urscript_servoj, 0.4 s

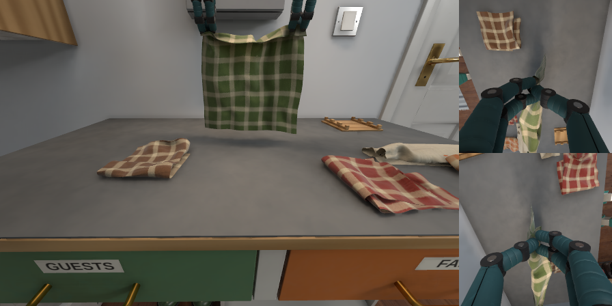R joints 126 48 -74 60 102 -105 -130, 609 -140 443, 0 1 -100, -99 13 0, 0, tips 0 -4 141, 12 8 145, -12 7 144. L joints 132 27 -78 32 -78 105 29, 633 47 443, 0 0 -100, 99 -13 0, 0, tips 0 3 141, 12 -8 145, -12 -1 142. Torso joints 405. Base. Head 0 25. Camera 191 0 344, 91 0 -42, 0 -100 0
servoj([2.2027, 0.8316, -1.2956, 1.0476, 1.7820, -1.8239, -2.2693]) # right
rq_move(255) # right
set_thumb([0.000, -0.004, 0.141]) # right
set_index([0.012, 0.008, 0.145]) # right
set_middle([-0.012, 0.007, 0.144]) # right
servoj([2.2962, 0.4644, -1.3683, 0.5652, -1.3666, 1.8252, 0.4980]) # left
rq_move(255) # left
set_thumb([0.000, 0.003, 0.141]) # left
set_index([0.012, -0.008, 0.145]) # left
set_middle([-0.012, -0.001, 0.142]) # left
set_torso([0.405])
set_base([0.000, 0.000, 0.0000])
set_head([0.0003, 0.4356])

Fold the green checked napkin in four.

servoj([2.1903, 0.9153, -1.2671, 1.2768, 1.8262, -1.8195, -1.9437]) # right
set_thumb([0.000, 0.010, 0.133]) # right
set_index([0.012, -0.007, 0.137]) # right
set_middle([-0.012, -0.006, 0.138]) # right
servoj([2.2841, 0.5233, -1.3531, 0.6803, -1.3625, 1.8215, 0.3836]) # left
set_thumb([0.000, -0.012, 0.133]) # left
set_index([0.012, 0.009, 0.137]) # left
set_middle([-0.012, 0.007, 0.138]) # left
